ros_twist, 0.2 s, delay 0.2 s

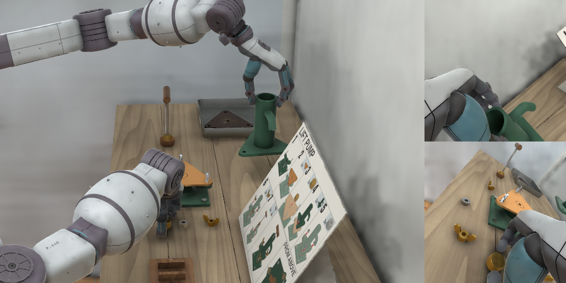R 700 -65 6, 2 3 -100, 26 96 4, 23, tips 24 28 133, 25 89 135, 8 54 93. L 977 178 241, 0 1 -100, -99 15 0, 47, tips 22 -23 153, 34 -90 155, 8 -91 155. Base. Camera 671 -1567 944, 8 90 -43, 100 -9 1

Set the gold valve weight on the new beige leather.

right_twist: {linear: {x: 0.000, y: 0.000, z: 0.000}, angular: {x: 0.00, y: 0.00, z: 0.00}}
right_gripper: {position: 0.024}
right_thumb: {thumb_x: 0.000, thumb_y: 0.000, thumb_z: 0.000}
right_index: {index_x: 0.000, index_y: 0.000, index_z: 0.000}
right_middle: {middle_x: 0.000, middle_y: 0.000, middle_z: 0.000}
left_twist: {linear: {x: -0.001, y: -0.002, z: -0.001}, angular: {x: 0.00, y: 0.00, z: 0.00}}
left_gripper: {position: 0.033}
left_thumb: {thumb_x: 0.000, thumb_y: 0.000, thumb_z: 0.000}
left_index: {index_x: 0.000, index_y: 0.000, index_z: 0.000}
left_middle: {middle_x: 0.000, middle_y: 0.000, middle_z: 0.000}
cmd_vel: {linear: {x: 0.000, y: 0.000}, angular: {z: 0.00}}
